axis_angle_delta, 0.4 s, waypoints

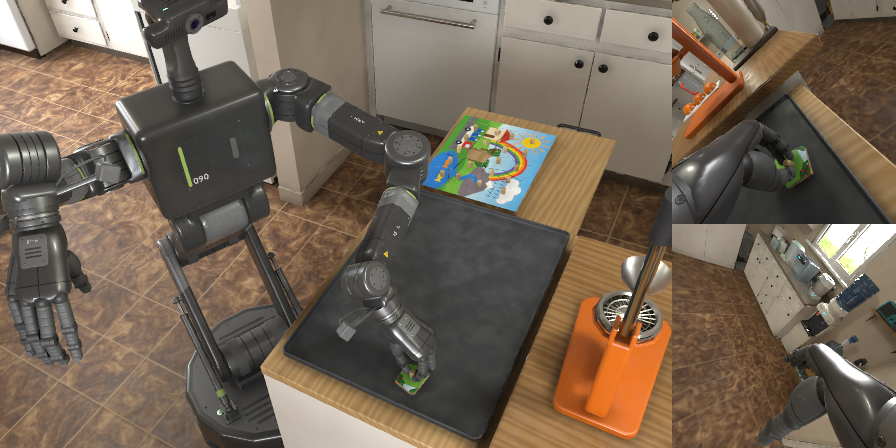R 531 -351 459, 0 0 -100, 92 -39 0, 96, tips 15 -12 123, 21 106 124, 4 106 125, -13 107 122, -28 104 102. L 618 137 31, 1 0 -100, -90 -43 0, 8, tips 15 -36 125, 24 -59 126, 7 -58 126, -9 -40 66, -21 -39 59. Base. Camera 1195 -278 1102, -66 32 -68, 51 86 -8

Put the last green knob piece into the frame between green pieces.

right position: 0.0 -0.1 0.0; rotation: -0.24 -0.19 0.95 0.4
left position: 0.0 -0.1 0.0; gripper: 0.0; thumb: 0.1 -1.0 -0.4; index: -0.1 0.4 -0.2; middle: -0.1 0.4 -0.3; ring: 0.0 0.0 -0.3; little: 0.0 0.0 -0.3
base: 0.0 0.0 0.0
